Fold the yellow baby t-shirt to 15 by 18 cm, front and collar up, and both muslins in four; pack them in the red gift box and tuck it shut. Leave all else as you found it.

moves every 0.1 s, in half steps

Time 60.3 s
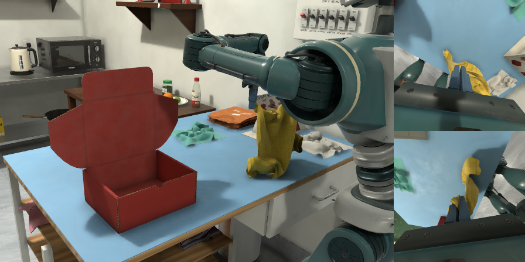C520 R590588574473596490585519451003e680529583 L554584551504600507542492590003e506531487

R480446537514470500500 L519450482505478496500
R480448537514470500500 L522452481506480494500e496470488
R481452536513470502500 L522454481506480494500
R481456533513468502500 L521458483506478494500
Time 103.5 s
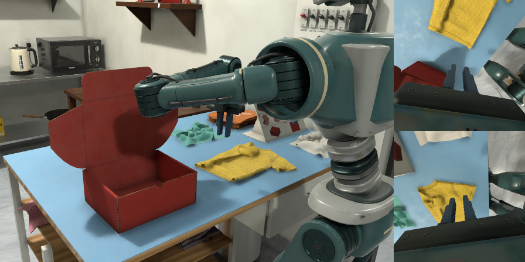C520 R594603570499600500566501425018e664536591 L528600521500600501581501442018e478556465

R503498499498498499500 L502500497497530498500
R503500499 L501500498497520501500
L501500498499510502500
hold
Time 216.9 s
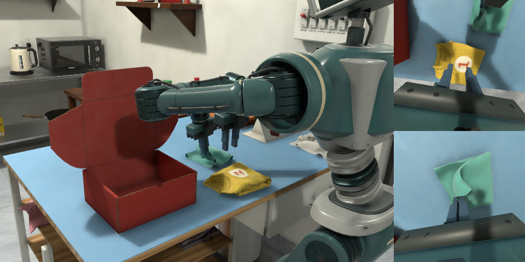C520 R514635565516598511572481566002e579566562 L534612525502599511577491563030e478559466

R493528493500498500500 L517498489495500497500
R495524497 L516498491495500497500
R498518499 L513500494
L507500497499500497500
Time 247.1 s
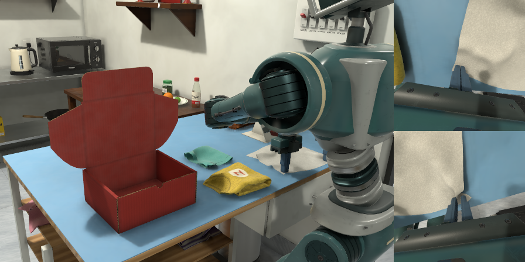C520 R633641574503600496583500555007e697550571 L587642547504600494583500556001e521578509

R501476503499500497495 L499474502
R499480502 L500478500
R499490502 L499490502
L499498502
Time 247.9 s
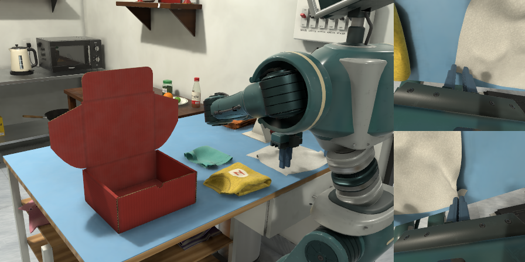C520 R633638574504600495583499555002e697549570 L586638547503600495584500555020e521576510

L505504496508506506500
L507506493507508507500
L507512493506506506500
L506518494
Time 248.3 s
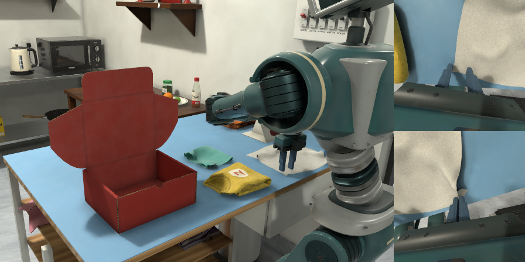C520 R633638574504600495583499555002e697549570 L588640545499600500586501551033e522576510

L505514496
hold
hold
hold
L500506500
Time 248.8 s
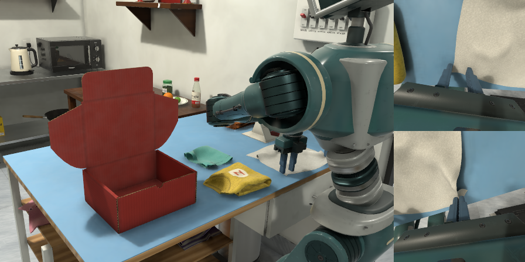C520 R633638574504600495583499555002e697549570 L588642545499600500586501551033e523577510

L500512500
L500512500
L500508500
hold
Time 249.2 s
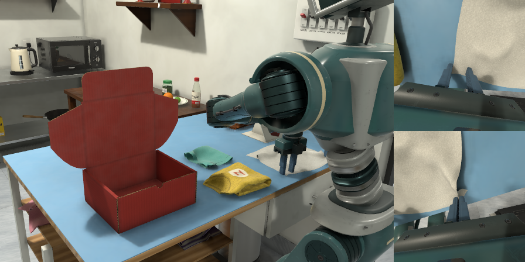C520 R633638574504600496583499555002e697549570 L588643545500600500586500551032e523577510

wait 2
L500506500499500502490
L503506502499500502490
L507506504500500500490
L507506504499500502490
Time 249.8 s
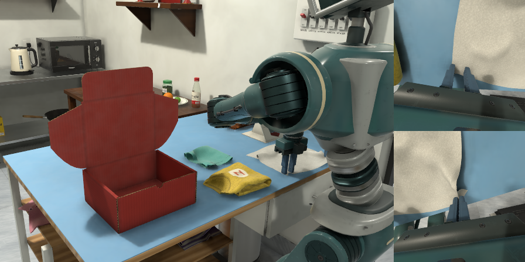C520 R633638574504600495583499555002e697549570 L589643546500600500586500551022e523578510

L507506504499498502490
L503506502499498502491
L500506500500500500493
L498504499500500500494
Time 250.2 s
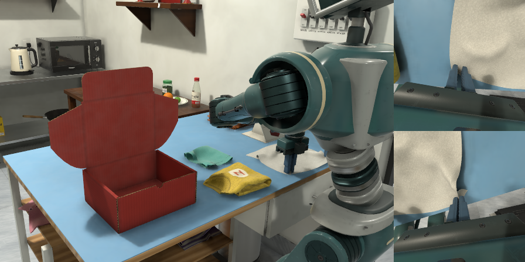C520 R633638574504600495583499555002e697549570 L590643546500600499586501551010e525578511

L497506501500500500495
L499506502499500502495
hold
hold
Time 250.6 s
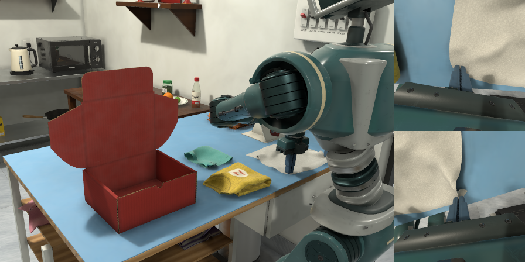C520 R633638574504600495583499555002e697549570 L591643546499600499586501551002e525578511

hold
hold
L497498501
L496494502
L496490502503498499500
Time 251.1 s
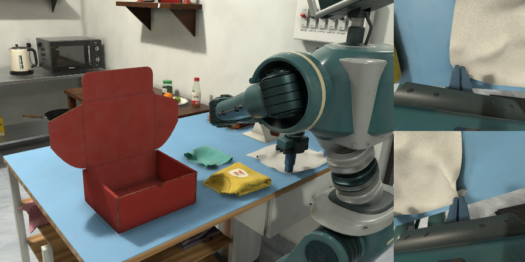C520 R633638574504600495583499555002e697549570 L590642547499600499586501551002e525577511

L497488501
L498494499500500500500
L500498500
hold
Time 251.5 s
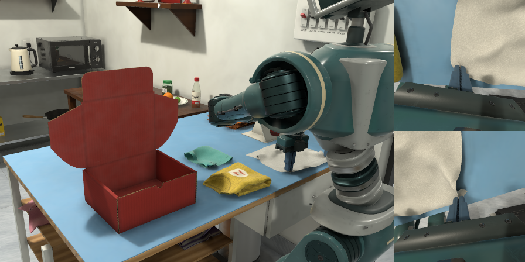C520 R633638574504600495583499555002e697549570 L590641547500600500586500551002e524577511

hold
hold
R499490502 L499486502
R498476503 L499470502
R495462504500498500500 L496456502500498500500
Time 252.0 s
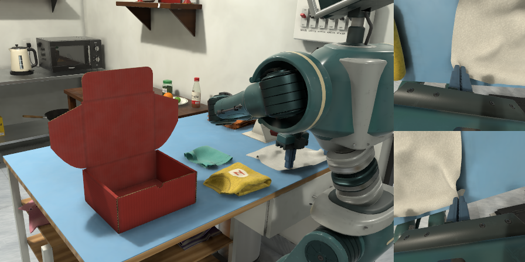C520 R633636575504600495583499555002e698548569 L590638547500600500586500551002e524575511

R491452506 L495444504
R490446508502498501500 L494438506500498500500
R489446509502496501500 L493438507500498500500
R484444509 L491440506500498500500
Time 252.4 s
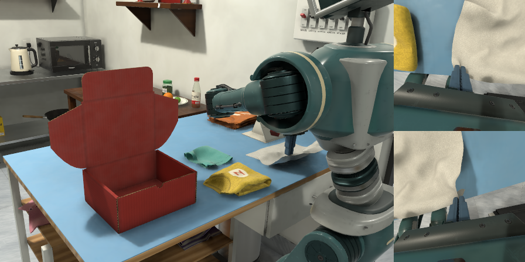C520 R631624576503600496582499557002e699546567 L589624548500600500585500553002e522570513

R482442512500498500500 L487440508500496500500e491468506
R480440513498496499500 L484440509500496500500e489466505
R480440513 L484442509e491470503
R480442513499498502500 L484442509500496500500e491468503
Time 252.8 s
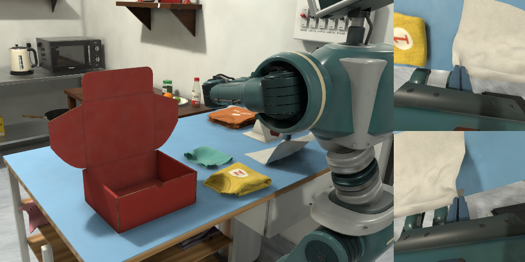C520 R627611579504600496581499559002e698546569 L585611550500600500584500555002e520563513

R481440511499496502500 L484440506e486452503
R484440506500496500500 L487440501500496500500e486442503
R486440503500496500500 L491440499e493448503
R489438502 L492440497498496499500e493444500
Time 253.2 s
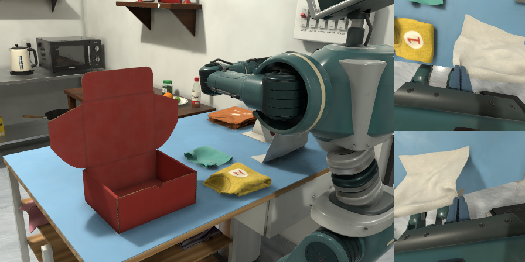C520 R623597581503600496579500562002e695547572 L582597551500600500582500557002e517552514

R490438501500498500500e493496507 L493440496e494442498
R491440496500496500500 L494438494500496500500e495448497
R492440497 L497436493500496500500e501438496
R492438497500496500500 L497438493500496500500e502440494
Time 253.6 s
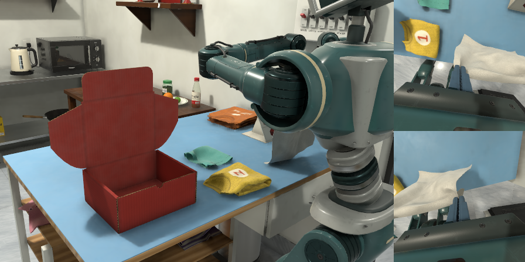C520 R621583581503600496578500563002e692546575 L581583549500600500581500559002e516539513

R492440497 L498440492e499446490
R492450497498498499500 L498450492500498500500e498450489
R497466498498498499500 L499466494500498500500e501462491
R498482499500498500500 L499482497e502484497
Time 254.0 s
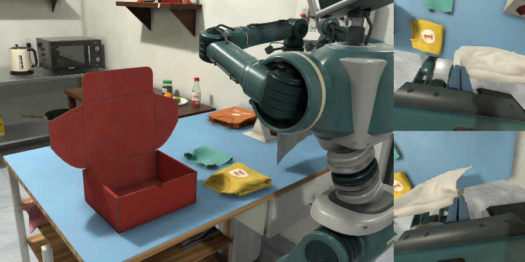C520 R620572580503600496576500565002e687546579 L581573548500600500579500561002e516528511

hold
hold
hold
hold
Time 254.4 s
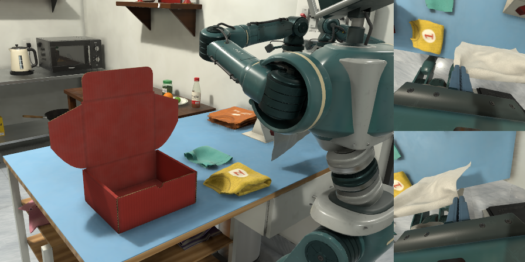C520 R620572580503600496576500565002e687546580 L581572548500600500579500561002e516528511

L500500500
hold
hold
hold
